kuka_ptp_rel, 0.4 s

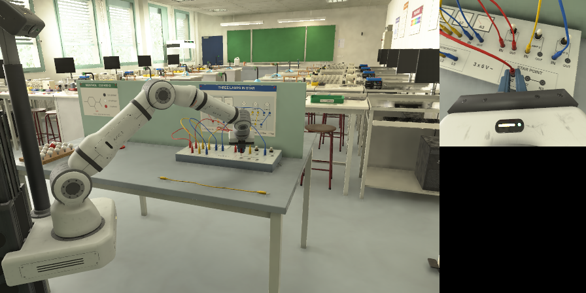R joints -14 46 72 46 49 -85, 748 292 88, 21 61 -76, 95 -33 0, 10. Torso joints 432. Base. Camera 260 -1012 525, 27 92 -29, 96 -29 -3

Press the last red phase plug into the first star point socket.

PTP_REL {A1 -0.11, A2 0.37, A3 0.81, A4 1.00, A5 -1.25, A6 -1.54}
GRIP(0.1)
